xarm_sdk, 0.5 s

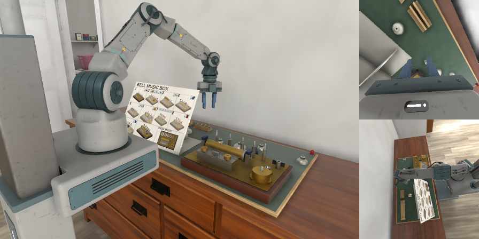R 649 6 180, 0 0 -100, 81 -59 0, 38. Base. Camera -273 -589 462, 72 62 -31, 65 -76 0
arm.set_servo_cartesian([649.4, 5.5, 180.3, 179.9, 0.1, 53.7])
arm.set_gripper_position(293)
base.move(0.0, 0.0, 0.0)

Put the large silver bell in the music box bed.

arm.set_servo_cartesian([646.0, 94.4, 115.1, 179.9, -0.3, 75.7])
base.move(-0.1, 0.0, 0.0)
